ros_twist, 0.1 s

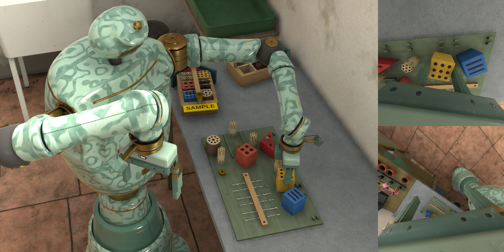R 441 -261 456, -1 0 -100, -96 -26 1, 110. L 506 269 81, 0 0 -100, 57 -82 0, 51. Base. Camera 968 -748 1262, -48 57 -67, 77 64 -2

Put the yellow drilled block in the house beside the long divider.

right_twist: {linear: {x: 0.000, y: 0.000, z: 0.000}, angular: {x: 0.00, y: 0.00, z: 0.00}}
right_gripper: {position: 0.110}
left_twist: {linear: {x: 0.003, y: 0.000, z: 0.165}, angular: {x: 0.00, y: 0.00, z: 0.00}}
left_gripper: {position: 0.045}
cmd_vel: {linear: {x: 0.000, y: 0.000}, angular: {z: 0.00}}
